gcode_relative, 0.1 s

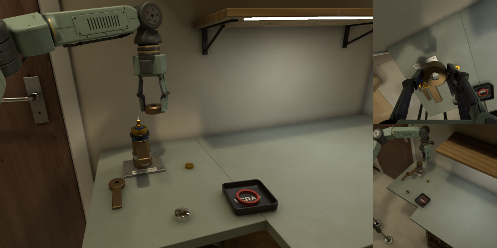R 766 -147 182, 1 0 -100, -18 -98 0, 54. Camera 86 -233 339, 95 -1 -31, -3 -100 -4

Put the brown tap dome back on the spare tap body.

G91 G1 X-11.4 Y10.9 Z3.2 A0.0 B0.1 C6.3 S46.3
